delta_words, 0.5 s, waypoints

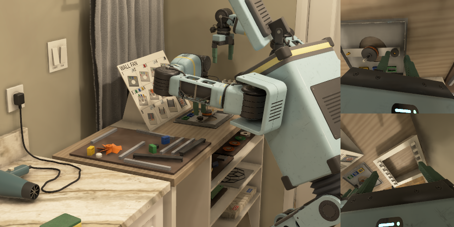R 256 492 2605, 0 100 0, 69 0 72, 110. L 127 647 2226, 1 100 0, -66 0 -75, 39. Base. Camera 706, 0 28 96, 100 0 0

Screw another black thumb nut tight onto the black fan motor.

R right 0 tipaway 0 L left 50 up 21 near 90 tipnear 1 ccw 30
